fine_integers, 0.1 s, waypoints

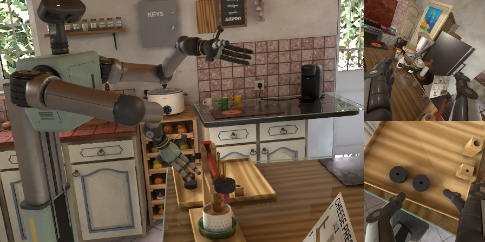R 463 117 90, 38 32 -87, 69 -72 4, 79, tips 0 -49 145, 23 98 133, 0 48 147, -23 101 131. L 694 150 564, 86 -51 -7, -44 -79 44, 126, tips 0 76 145, 23 -74 147, 0 -74 147, -23 -74 147. Base. Camera 846 -1232 675, -26 93 -26, 97 25 -7
46335,11697,8956,-26775,-10936,-7307,7923,0,-4923,14480,2303,9790,13328,0,4770,14685,-2303,10065,13098,69438,14992,56398,19140,-822,15709,12610,0,7575,14486,2303,-7407,14654,0,-7407,14654,-2303,-7407,14654,0,0,0

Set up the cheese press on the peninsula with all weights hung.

46276,13540,8356,-26705,-10966,-7351,7904,0,-4929,14474,2303,10156,12968,0,4812,14683,-2303,10288,12879,69401,14845,56442,19121,-817,15699,12610,0,7576,14485,2303,-7410,14652,0,-7410,14652,-2303,-7410,14652,-21,-51,-4
